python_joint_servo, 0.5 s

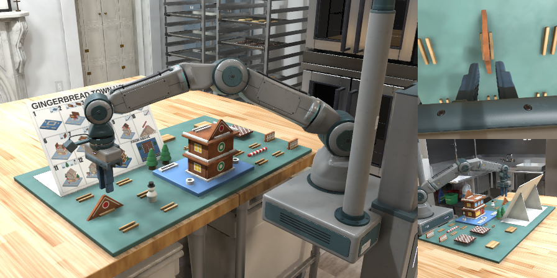R joints -49 57 17 51 -15 74 -28, 442 565 996, -1 0 -100, 100 1 -1, 22. Torso joints 555. Base. Camera -483 1089 1547, 66 -66 -37, -71 -71 0
arm.servo_j([-0.851, 0.996, 0.298, 0.886, -0.254, 1.292, -0.496])
arm.gripper.move(0.022)
torso.move(0.555)
base.move(0.000, 0.000, 0.000)

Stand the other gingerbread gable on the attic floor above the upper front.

arm.servo_j([-0.849, 1.011, 0.293, 0.924, -0.260, 1.233, -0.489])
